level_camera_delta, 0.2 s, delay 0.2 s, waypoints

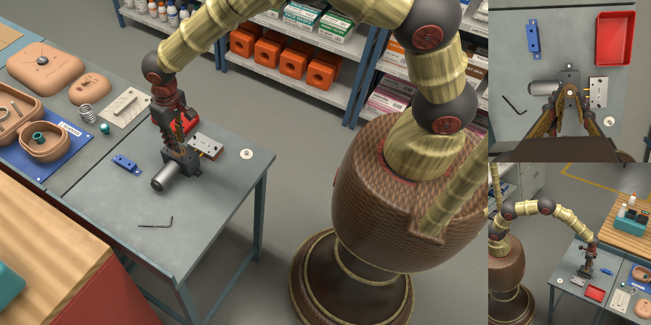R -203 896 723, 0 100 0, 54 0 84, 23. Base. Camera 1017, 0 81 58, 100 1 0

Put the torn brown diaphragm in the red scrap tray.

R500514501500500500500 B500500500
